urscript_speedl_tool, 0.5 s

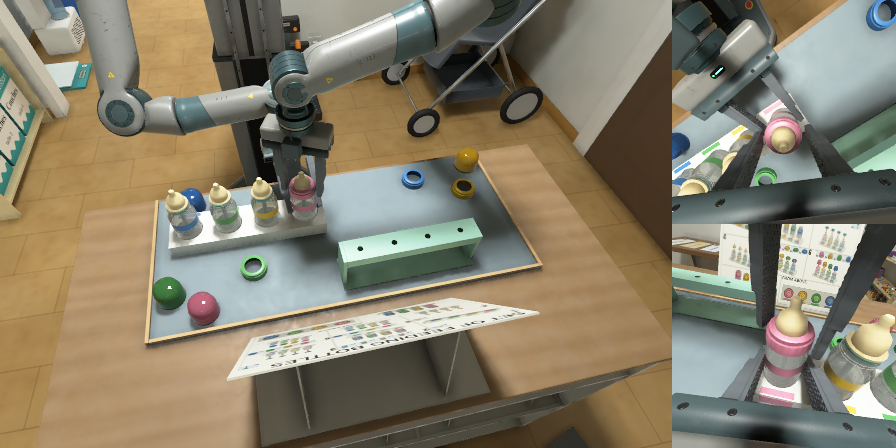R -69 696 569, 24 53 -81, -96 0 -28, 57. L -69 631 567, 0 100 0, 97 0 -24, 67. Base. Camera 764, 0 80 59, 100 -1 0

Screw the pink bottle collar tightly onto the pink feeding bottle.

speedl(in_tool([0.000, 0.000, 0.000, 0.00, 0.00, 0.00]), a=5) # right
rq_move(148) # right
speedl(in_tool([-0.001, 0.000, 0.000, 0.00, 0.00, -1.93]), a=5) # left
rq_move(121) # left
set_base([0.000, 0.000, 0.000])
